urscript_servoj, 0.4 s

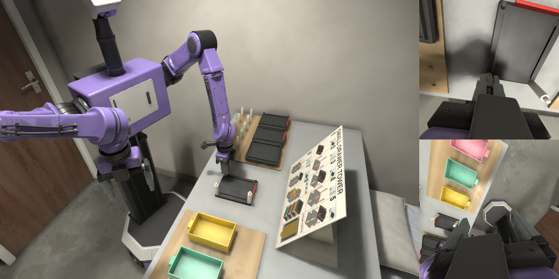R joints 145 52 47 104 87 106 -139, 474 -267 328, 0 0 -100, -58 -82 0, 94. L joints 131 -3 13 109 -13 -27 56, 454 156 47, 0 0 -100, 33 -94 0, 16. Torso joints 768. Base. Camera 941 -434 821, -55 57 -62, 75 65 -7
servoj([2.5370, 0.9022, 0.8248, 1.8173, 1.5266, 1.8553, -2.4300]) # right
rq_move(0) # right
servoj([2.2822, -0.0506, 0.2265, 1.8953, -0.2331, -0.4774, 0.9695]) # left
rq_move(212) # left
set_torso([0.768])
set_base([0.000, 0.000, 0.0000])

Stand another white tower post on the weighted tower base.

servoj([2.3069, -0.0438, 0.2324, 1.9051, -0.2254, -0.4972, 0.9721]) # left
rq_move(158) # left
